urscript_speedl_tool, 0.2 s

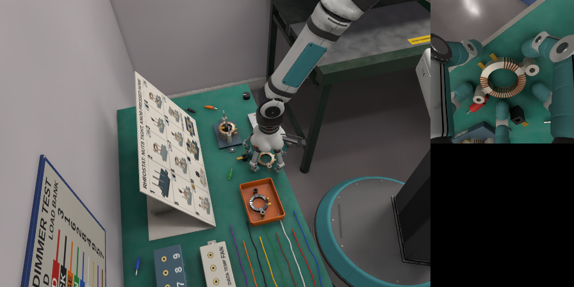R 101 869 620, 0 100 0, -98 0 -21, 80, tips 0 -48 147, 45 -15 147, 28 39 146, -28 39 147, -46 -15 146. Camera 884, -6 78 62, 100 7 0

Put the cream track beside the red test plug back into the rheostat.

speedl(in_tool([0.000, 0.000, 0.000, 0.00, 0.00, 0.00]), a=5)
rq_move(137)
set_thumb([0.000, 0.020, 0.000])
set_index([-0.023, 0.010, 0.000])
set_middle([-0.014, -0.020, 0.000])
set_ring([0.014, -0.020, 0.000])
set_little([0.023, 0.004, 0.000])
